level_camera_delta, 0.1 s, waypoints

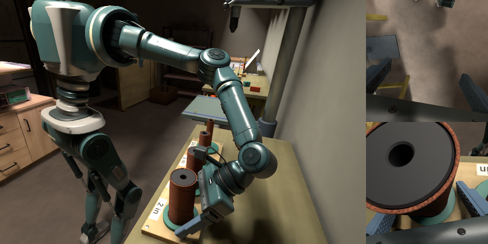R 19 374 310, -68 73 0, 0 0 100, 91. L -258 167 1059, 0 100 0, -81 0 59, 110. Base. Camera 408, 2 43 90, 100 -6 0

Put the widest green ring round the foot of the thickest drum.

R499433501500500500503 L500500500 B500500500
